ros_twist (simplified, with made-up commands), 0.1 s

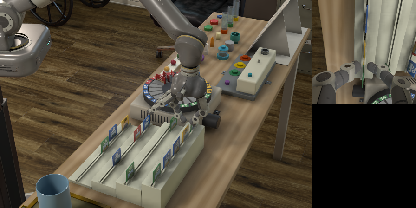R 688 -164 173, 0 0 -100, -93 36 0, 12, tips 0 -19 175, 30 125 157, 0 16 178, -30 125 157. Base. Camera 678 -1537 1104, -6 84 -54, 100 7 0

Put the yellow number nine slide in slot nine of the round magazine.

twist: {linear: {x: -0.003, y: -0.009, z: -0.050}, angular: {x: 0.00, y: 0.00, z: 0.00}}
gripper: {position: 0.011}
thumb: {thumb_x: 0.000, thumb_y: 0.000, thumb_z: 0.000}
index: {index_x: 0.000, index_y: 0.000, index_z: 0.000}
middle: {middle_x: 0.000, middle_y: 0.000, middle_z: 0.000}
ring: {ring_x: 0.000, ring_y: 0.000, ring_z: 0.000}
cmd_vel: {linear: {x: 0.000, y: 0.000}, angular: {z: 0.00}}
